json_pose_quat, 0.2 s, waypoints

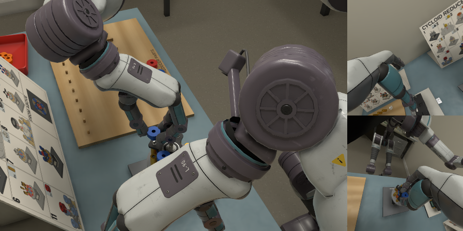R 652 13 949, -1 -1 -100, -86 51 0, 14, tips 21 40 153, 34 74 154, 8 76 154. L 735 277 1047, 0 0 -100, -100 0 0, 119, tips 22 14 152, 30 -130 154, 6 -130 154. Camera 824 529 1538, -27 -65 -72, -93 37 1
{"right": {"position": [0.652, 0.013, 0.949], "rotation": [0.006, 0.494, -0.869, 0.001], "gripper": 0.014, "thumb": [0.021, 0.040, 0.153], "index": [0.034, 0.074, 0.154], "middle": [0.008, 0.076, 0.154]}, "left": {"position": [0.735, 0.277, 1.047], "rotation": [0.000, 0.707, -0.707, 0.000], "gripper": 0.119, "thumb": [0.022, 0.014, 0.152], "index": [0.030, -0.130, 0.154], "middle": [0.006, -0.130, 0.154]}}

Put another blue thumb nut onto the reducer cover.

{"right": {"position": [0.651, 0.012, 0.942], "rotation": [0.001, 0.493, -0.870, 0.001], "gripper": 0.000, "thumb": [0.022, 0.050, 0.150], "index": [0.033, 0.069, 0.152], "middle": [0.008, 0.072, 0.152]}, "left": {"position": [0.734, 0.276, 1.047]}}
